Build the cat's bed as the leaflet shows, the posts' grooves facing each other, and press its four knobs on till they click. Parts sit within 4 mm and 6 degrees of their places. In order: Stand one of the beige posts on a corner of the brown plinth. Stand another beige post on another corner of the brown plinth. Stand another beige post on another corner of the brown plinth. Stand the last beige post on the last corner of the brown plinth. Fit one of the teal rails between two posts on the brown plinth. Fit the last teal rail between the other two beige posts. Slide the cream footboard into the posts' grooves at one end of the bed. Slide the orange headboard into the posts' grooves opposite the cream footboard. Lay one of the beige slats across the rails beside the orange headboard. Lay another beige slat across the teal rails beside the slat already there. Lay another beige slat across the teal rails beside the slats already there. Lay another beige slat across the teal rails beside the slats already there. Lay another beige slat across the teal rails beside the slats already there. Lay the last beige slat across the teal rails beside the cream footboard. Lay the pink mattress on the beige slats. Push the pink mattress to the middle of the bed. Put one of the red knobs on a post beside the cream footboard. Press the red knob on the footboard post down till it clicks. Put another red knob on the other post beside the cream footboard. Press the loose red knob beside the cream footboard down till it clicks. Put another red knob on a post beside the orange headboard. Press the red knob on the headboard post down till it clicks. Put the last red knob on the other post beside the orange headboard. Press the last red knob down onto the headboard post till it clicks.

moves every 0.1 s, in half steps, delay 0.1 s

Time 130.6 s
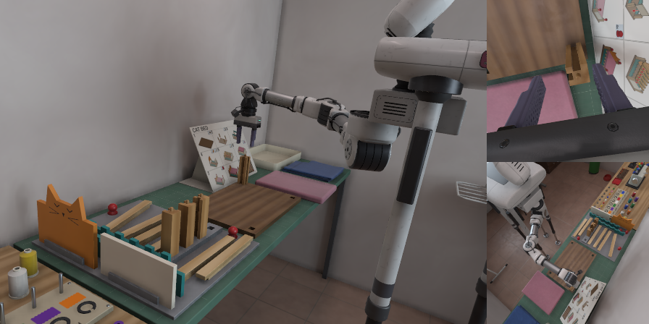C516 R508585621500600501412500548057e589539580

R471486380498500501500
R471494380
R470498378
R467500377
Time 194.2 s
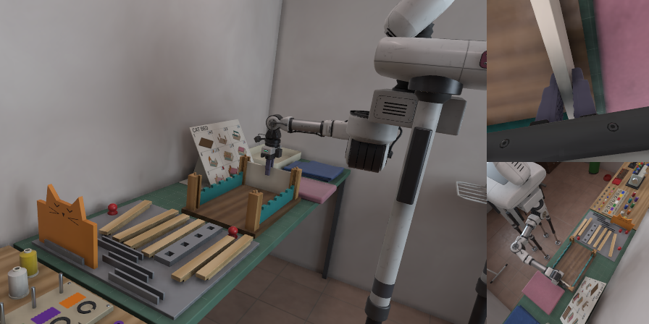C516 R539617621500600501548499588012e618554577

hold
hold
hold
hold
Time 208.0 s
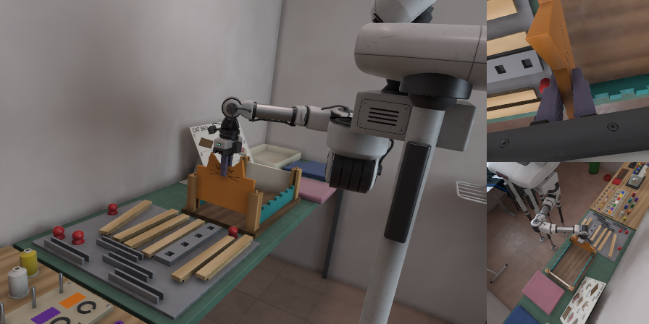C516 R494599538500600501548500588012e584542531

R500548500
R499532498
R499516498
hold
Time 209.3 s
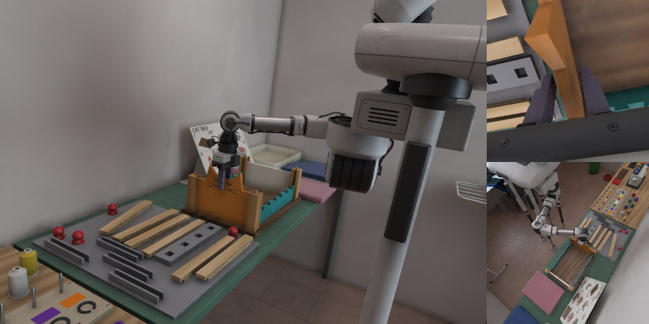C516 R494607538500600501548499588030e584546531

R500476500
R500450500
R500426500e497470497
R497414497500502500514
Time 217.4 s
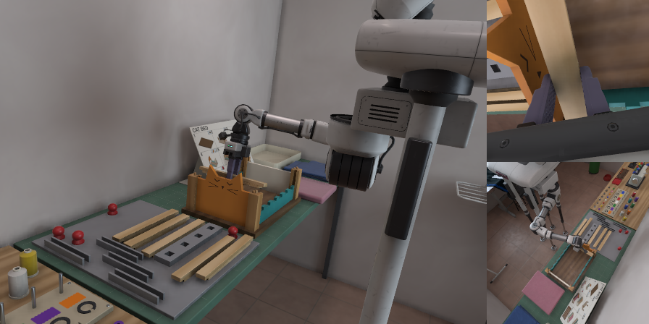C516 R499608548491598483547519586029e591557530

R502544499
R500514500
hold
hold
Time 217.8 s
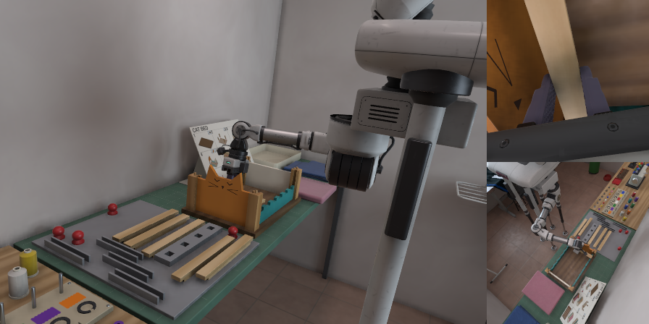C516 R499617548491598484547518586029e591560530

R500512500
R500524500
R500524500
R500516500
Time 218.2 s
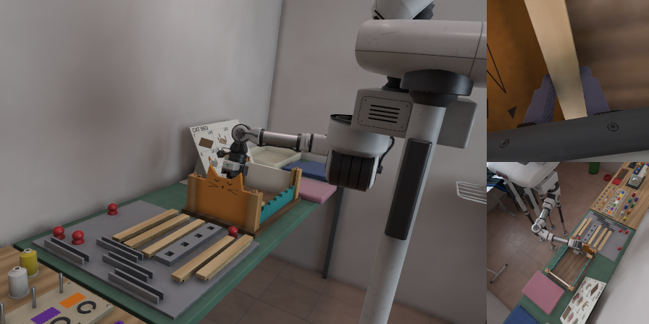C516 R499621548491598484547518586029e591562530

R501508502
R503506501
R503504501
R501504502
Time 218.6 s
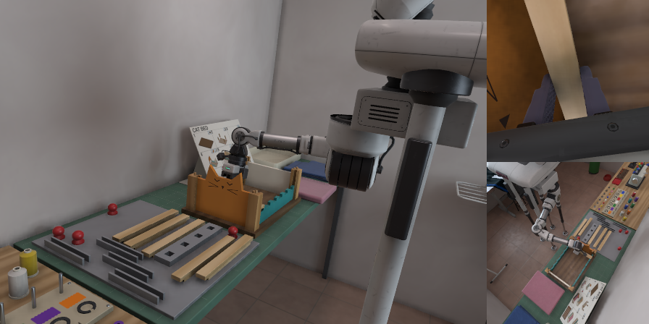C516 R500622549491598484547518586029e591562529

R500508500
R499510498
R499508498502500499500
hold
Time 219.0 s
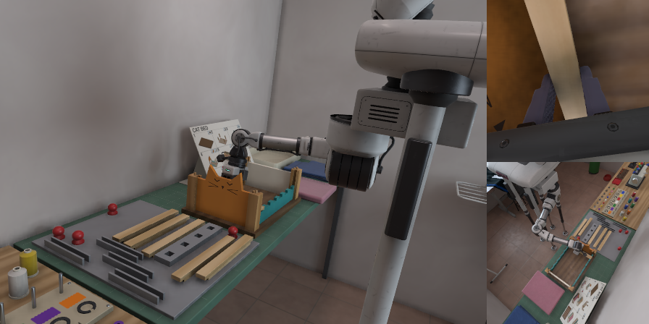C516 R500624548492598485547518586029e591563529

hold
hold
hold
R500500500500500500511
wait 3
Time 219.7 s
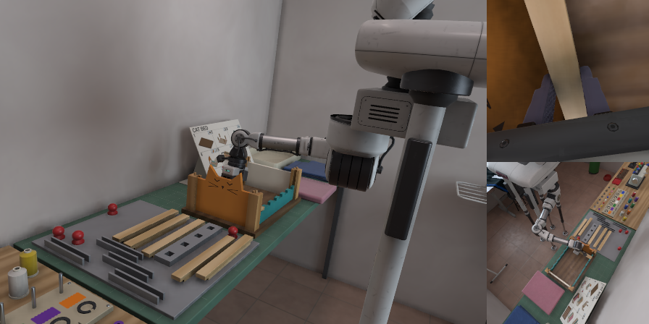C516 R500624548492599485547517586040e591563529

hold
hold
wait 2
R500456500
R500412500
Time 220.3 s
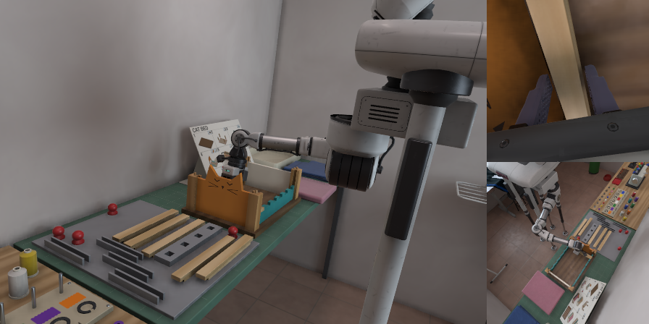C516 R499621548492598485547517586040e591561530

R501384502
R500376500
R498380494500504500500
R490394482499512498503
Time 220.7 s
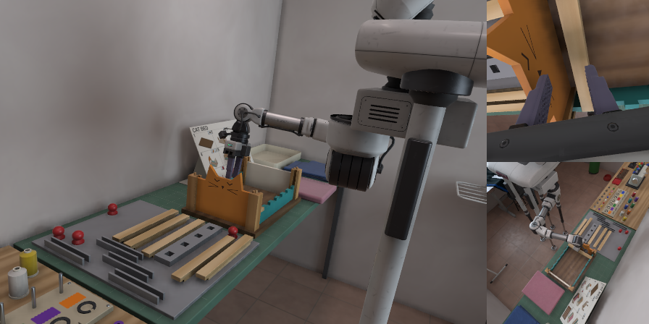C516 R499595548491599485548517586040e591548530

R475426456501530497500
R456462432503550497500e483466501
R440500421504566494500e467480505
R429526426506574493500
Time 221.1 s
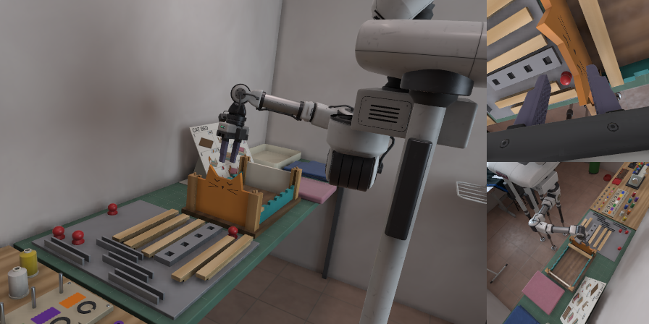C516 R491585535490599491575514565043e586540530

R422544440503576492500
R418552455503578492500
R410558473503578492500
R404564489501578491500
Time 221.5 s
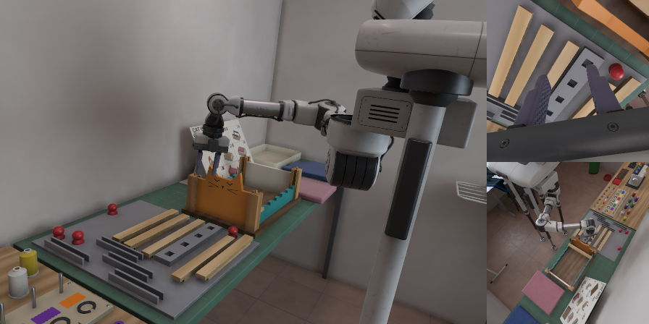C516 R470598525494600500600506506043e567537532

R403572506499576492500
R404578519499570494500
R415590525499558494500
R433598526500546496500
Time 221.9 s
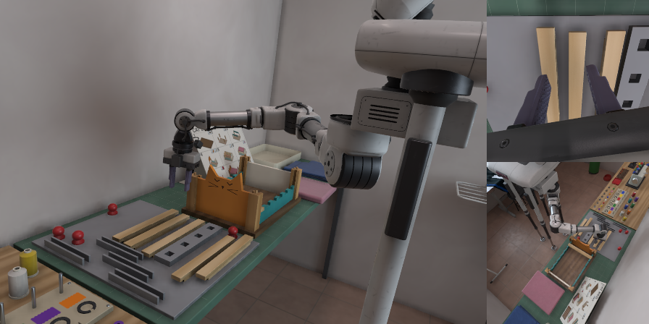C516 R452613528499600501593501463043e543544529

R462590518501526497500
R488572507500510500500
R499542503
hold
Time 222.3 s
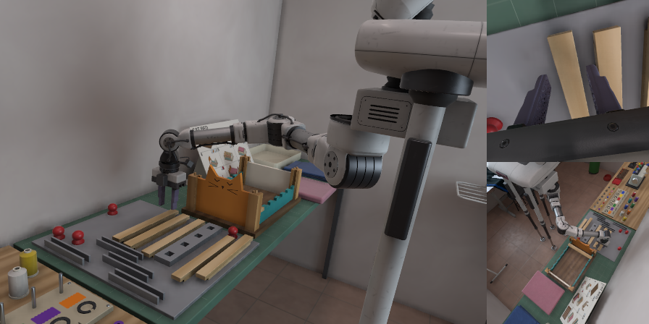C516 R447628530500600501588500452043e536552527

hold
hold
R488494477
R473490453
R465488437
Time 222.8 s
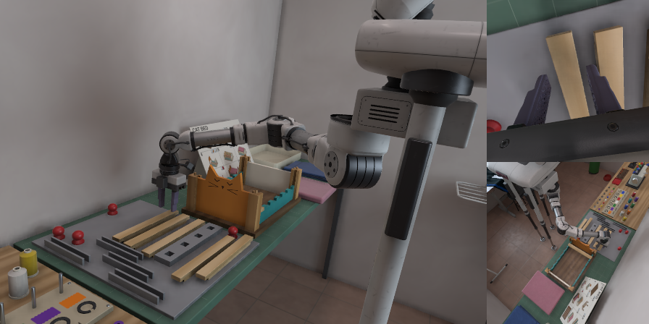C516 R445627526500600501588501452043e533551526

R464490435e463502485
R465504439
R471520447
R482532468
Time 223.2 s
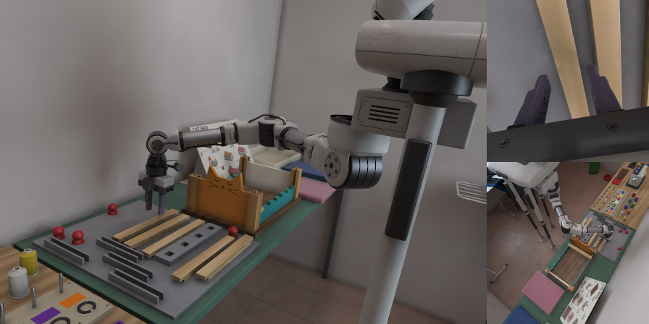C516 R438627513500600501588501452043e525553523

R492540486
R498540496
R500532500
R500518500
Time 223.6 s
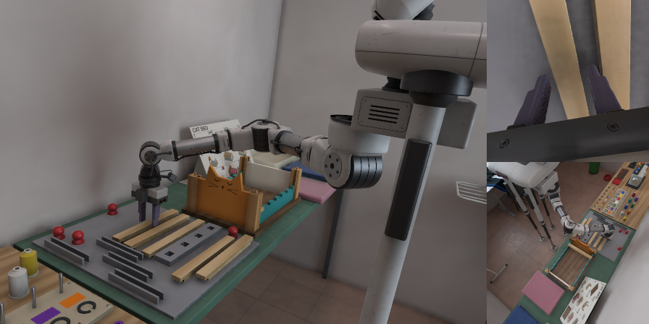C516 R436635510500600501588501452043e523557521

hold
R500500500
R500500500500500500460
R500500500500500500460
R500500500500500500460
hold
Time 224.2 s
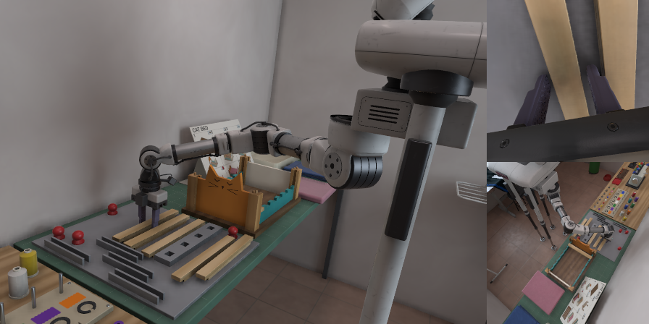C516 R436637510500600501588501452043e523557521

R500500500500500500460
hold
hold
hold
R500472500
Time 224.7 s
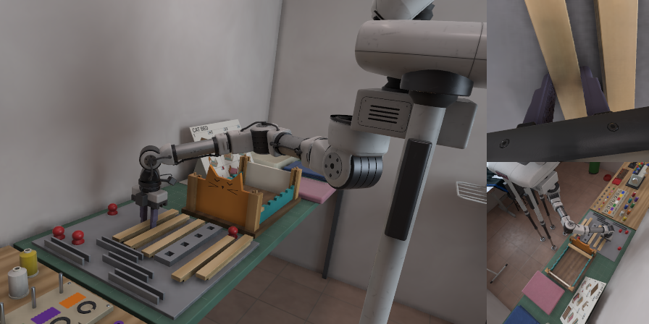C516 R436637510500600501588501452029e523557521

R500442500
R501410502
R501390502
R501374502
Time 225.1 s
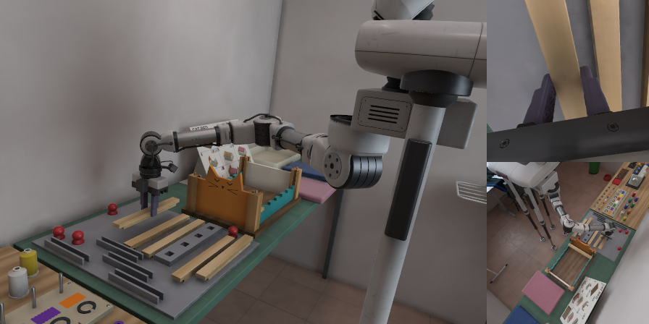C516 R436619510499600501588501452029e525548522

R504372505500498500500
R520380517501486502500
R543396534501470502500
R570422553500454504500
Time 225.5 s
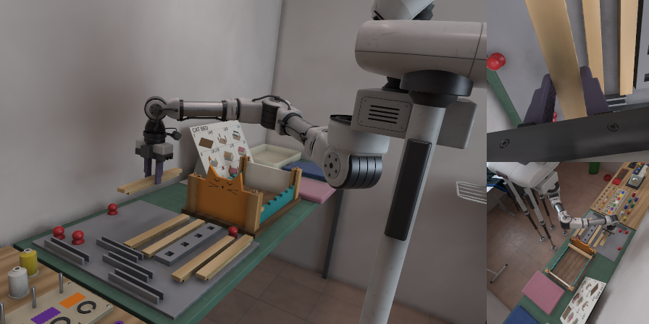C516 R441593514498600502593502462029e532535524

R589448566501442506500e606490535
R601468574501436508500
R604482575499434509500
R604490575499432507500
